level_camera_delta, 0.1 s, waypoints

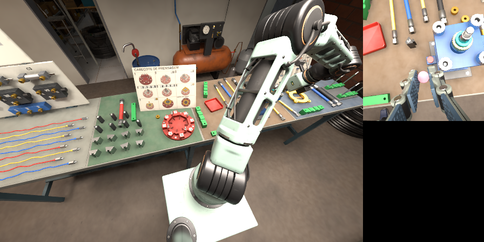R 503 472 510, -14 91 39, 94 1 33, 18. Base. Camera 706, 0 82 58, 100 0 0

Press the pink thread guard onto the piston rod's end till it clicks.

R531466520500505500491 B500501500
